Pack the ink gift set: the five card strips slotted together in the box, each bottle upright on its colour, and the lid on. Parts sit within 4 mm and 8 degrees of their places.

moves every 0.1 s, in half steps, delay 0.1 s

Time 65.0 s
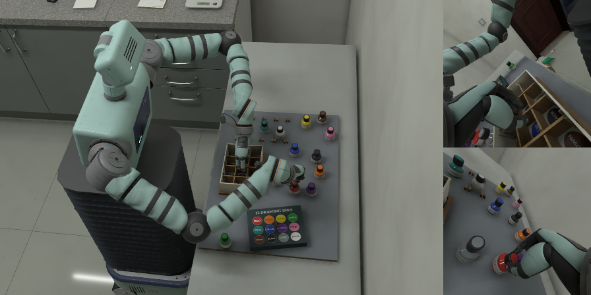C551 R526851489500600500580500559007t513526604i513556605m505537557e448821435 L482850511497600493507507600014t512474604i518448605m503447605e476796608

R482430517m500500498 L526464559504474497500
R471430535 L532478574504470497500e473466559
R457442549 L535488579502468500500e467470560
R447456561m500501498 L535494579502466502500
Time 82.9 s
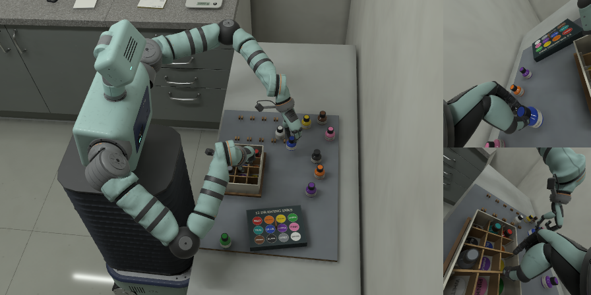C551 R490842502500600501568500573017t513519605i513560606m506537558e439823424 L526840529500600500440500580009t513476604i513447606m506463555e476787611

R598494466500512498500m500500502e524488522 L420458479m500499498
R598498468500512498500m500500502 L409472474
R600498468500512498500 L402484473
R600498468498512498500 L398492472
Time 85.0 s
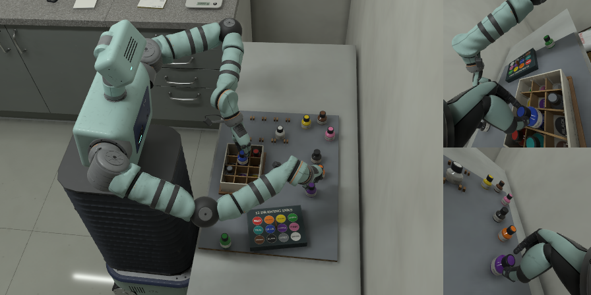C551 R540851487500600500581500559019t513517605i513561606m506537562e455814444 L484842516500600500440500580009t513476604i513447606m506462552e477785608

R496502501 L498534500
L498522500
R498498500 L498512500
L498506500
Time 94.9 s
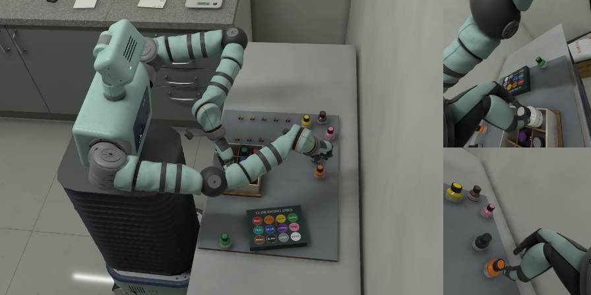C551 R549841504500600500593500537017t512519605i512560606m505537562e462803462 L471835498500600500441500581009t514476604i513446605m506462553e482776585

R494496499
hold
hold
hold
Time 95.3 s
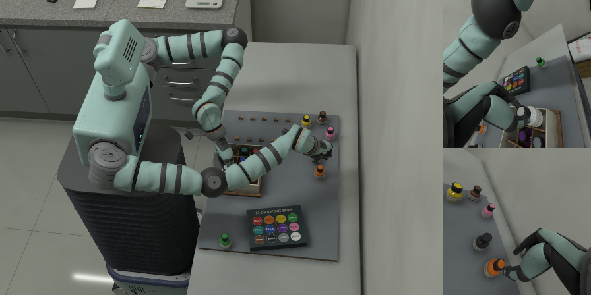C551 R549841504500600500593500537017t512519605i512560606m505537562e462803462 L471835498500600500441500581009t515476604i513446605m506462553e482776585

R496516501t500498500i500502500 L498508500
R498534500500502500500 L498520500500500498500
R498536500 L496524499
R496532499 L496526499
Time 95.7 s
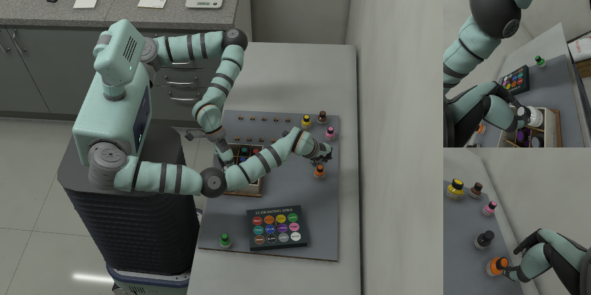C551 R549844504500600500593500536018t512518605i512560606m505537562e461804463 L471836498500600500441500581009t515476604i513446605m506462553e482778585

R496524499 L496532501
R496514499 L498536500t500482494
R496506501 L498536500
R496502501 L498532500
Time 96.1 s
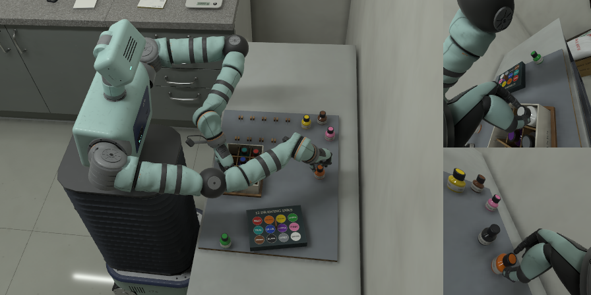C551 R549851504500600500593500536019t512517605i513562606m505537562e461807464 L470845497501600500441500581009t515476604i513446605m506462553e482784584

L498522500
L496514499
L496508499
hold
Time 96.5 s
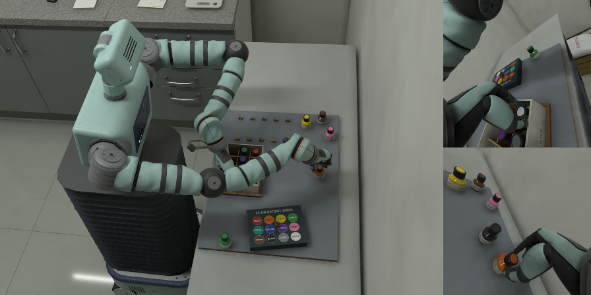C551 R549852504500600500593500536019t512517605i513562606m505537562e461807464 L470851497501600500441500581009t513475604i513446605m506462553e482789584

L496502501
hold
hold
L498498500500500500500
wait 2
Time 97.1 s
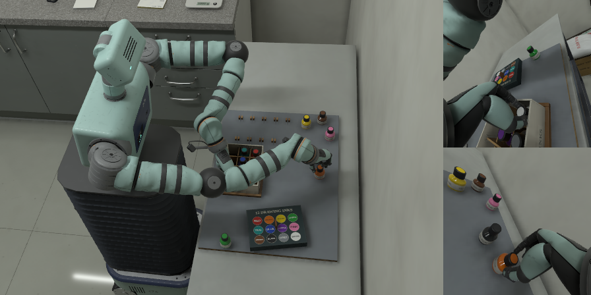C551 R549852504500600500593500536019t512517605i513562606m505537562e461807464 L470851497501600500441501581009t513475604i513446605m506462553e482789584

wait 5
Rt500504500i500494500 Lt501488496i502513496
Rt500506500i500493500 Lt500496499i500504499
Ri500493500 Lt500501500i500499500
Rt500505500i500492500 Lt500501500i500498500
Rt500505500 Lt500502500i500498500
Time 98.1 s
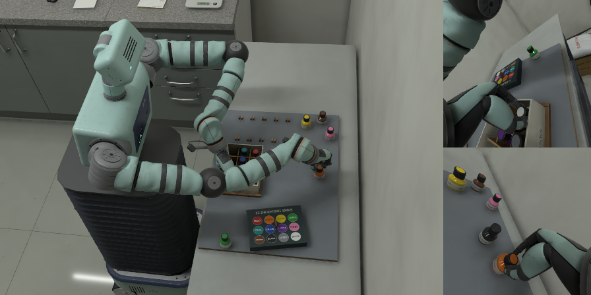C551 R549852504500600500593500536012t512522605i513556606m505537562e461807464 L470851497501600500441501581010t513476604i512445605m506462553e482789584

Rt501505499i501493498 Lt500503500i500498500
Rt501512496i502487495m500500498 Lt500504500i500497500
Rt502519493i504481492m500500497 Lt500505500
Rt502520493 Li500496500
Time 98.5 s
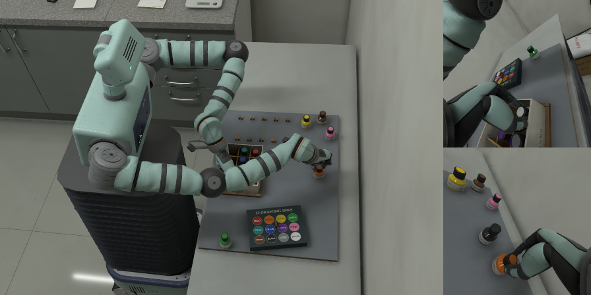C551 R549852504500600500593500536010t512522605i513554606m505537562e461807464 L470851498501600500441501581011t513476604i512444605m506462553e482789584

Rt502521493i503481493m500500497 Lt501506501
Rm500500497 L496496499i500495500
R496494499 L496490499t501506501
R496490499t503519494m500500497 L498480502t501507501
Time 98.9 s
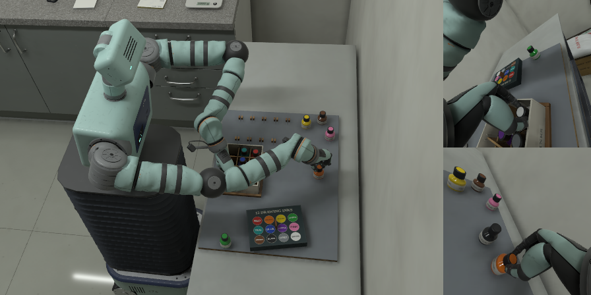C551 R549852504500600500593500536009t512524604i514553606m505537559e461807464 L471851498501600500441501581012t513477603i512443605m506462553e482789584

R494482501 L512462512i500496501
R494472501500498500500 L529452528i500500501
R490456502500492500500m500500498 L550462545t500499500i500502500m500501504
R484442503500488500500 L564480559t499497500m500500505
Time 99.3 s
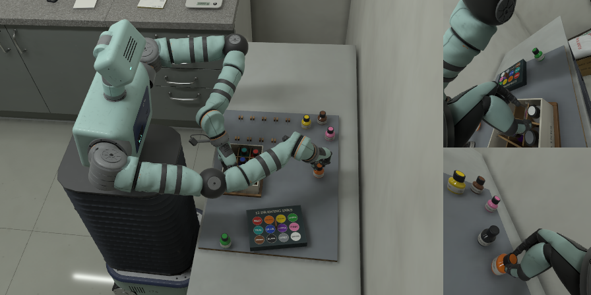C551 R549850504500600500593500536009t512523604i513553606m505537556e461806463 L473845499501600500441501581021t513483604i512438605m506462553e482783589

R472440504500486500500 L571490562m500500505
R457448507500484500500m500501498 L573494563m500500505
R439462510500482500500 L571496563m500500502
R427474514500482500500 L571498564m500500502
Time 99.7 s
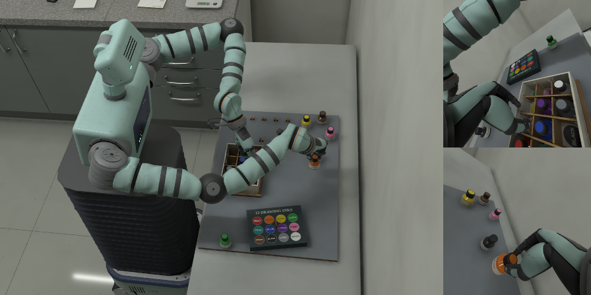C551 R543838505500600500589500546009t513523604i513553606m505537554e460806456 L489841514501600499441501581017t513481604i512441605m506462558e478780606

R421486515500482502500 L571498563m499500502
R417496515500480502500 L573496563
R415498516500480502500 L573496563
R415498516500480502500 L573498563502498500500
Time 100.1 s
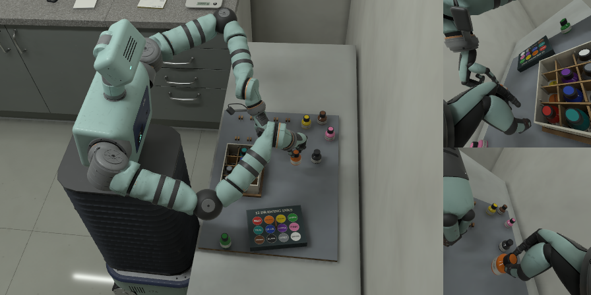C551 R527834508501600500581499558009t513523604i513553606m505538552e456812447 L506841529501600499441501581017t513481604i512441605m505463561e473778617

R415500516500480502500 L571498563m500501501
R415500516501480504500 L571496563500500500500
R416498518501480504500 L571496562
R420498517500482502500 L571498564
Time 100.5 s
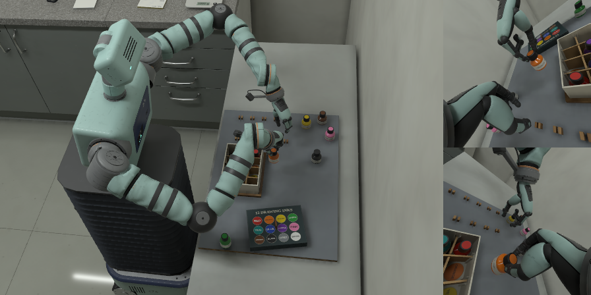C551 R511834511501600500573499568009t513523604i513553606m505538552e452817440 L520841542500600500440500580016t513481604i513441605m505463562e470778622

R435498512500486502500 L573496563
R455498507500490502500 L568496560
R476498504500494502500 L554498548
L538498532
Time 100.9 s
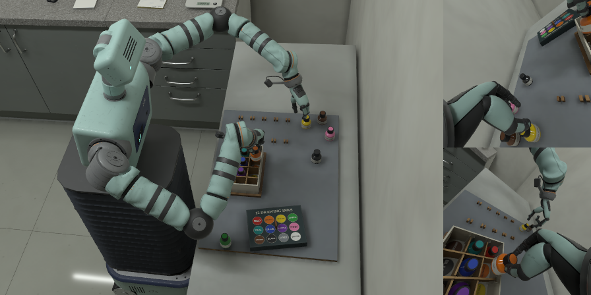C551 R495834515501600500564500577009t513523604i513553606m505538552e449818436 L538841558500600499441500580016t513481604i513441605m505464562e470782622

L517498516502500500500
hold
hold
hold
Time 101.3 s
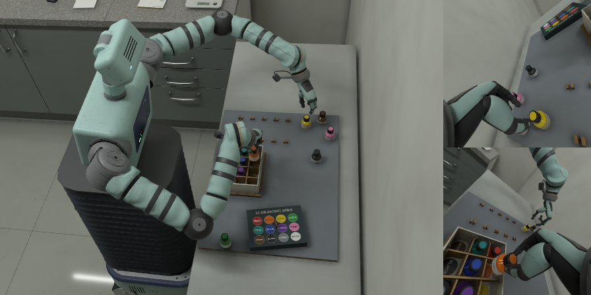C551 R494835515500600500563500578009t513523604i513553606m505538552e449818436 L544841562499600500441500581016t513481604i513441605m505464562e471784621

hold
hold
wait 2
R498498498 L497494496
hold
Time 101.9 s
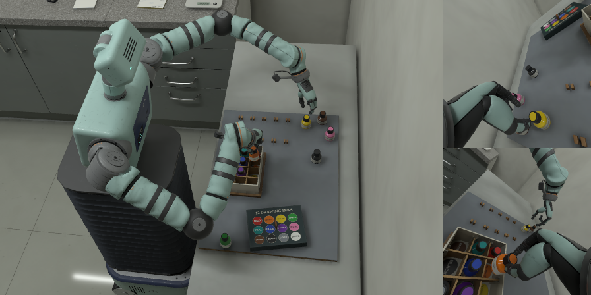C551 R494835515500600500563500578009t513523604i513553606m505538552e449818436 L544841562500600500441500581016t513481604i513441605m505464562e471784621

hold
R498498498 L498500498t500501500i500499500
R497508496502500500500 L497516496t500502500i500498500
R499518494 L497532496
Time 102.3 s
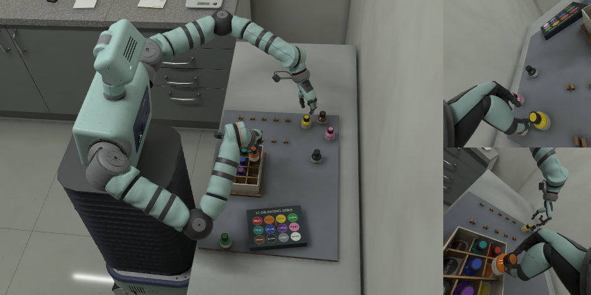C551 R494835515500600500563500578009t513523604i513553606m505538552e449818436 L544842562500600500441500581017t513481604i513440605m505464562e471784621

R499524496 L497534496
R500526498 L497530496e504514489
R500530498 L498522498
R498534500 L498514498
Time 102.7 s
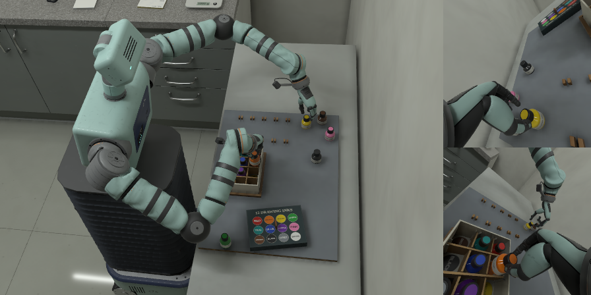C551 R495841514500600500563500578009t513523604i513553606m505538552e447822436 L544850561500600500441500581019t512483604i513439605m505464562e472788620

R496536501 L496508499
R496532499500500498500 L496502499
R498522498
R498514498
